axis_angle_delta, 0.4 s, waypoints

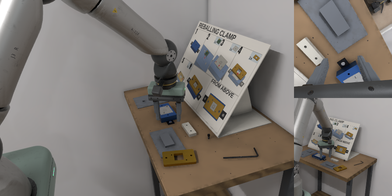R 527 170 41, 0 3 -100, -87 49 2, 59. Camera 332 -482 482, 17 86 -47, 96 -25 -11

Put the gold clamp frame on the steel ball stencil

position: -1.6 -9.2 0.1; rotation: 0.01 0.03 -1.00 41.7
